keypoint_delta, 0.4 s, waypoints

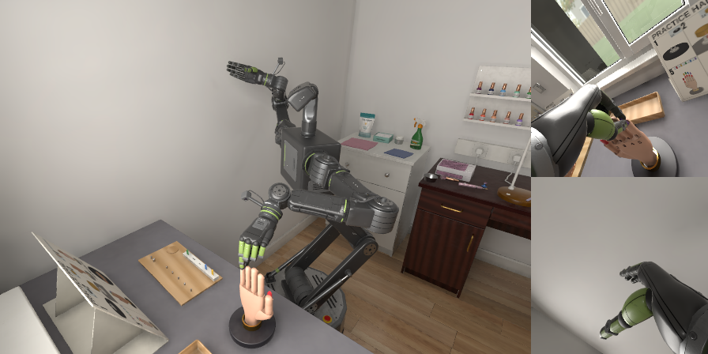R -131 116 1461, -74 -27 -61, -60 -13 79, 96, tips 15 -12 123, 21 106 124, 4 106 125, -13 107 122, -28 104 102. L -54 567 653, -23 92 -32, 40 39 83, 0, tips 15 -41 124, 17 -53 126, 6 -45 63, -10 -43 56, -22 -42 51. Base. Camera 789, 0 42 91, 100 -1 0

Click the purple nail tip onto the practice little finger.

R501499497497501501498502502 L498508497504501505504502504t502487495i503514495m500500500r500501500l501501501 B500500500
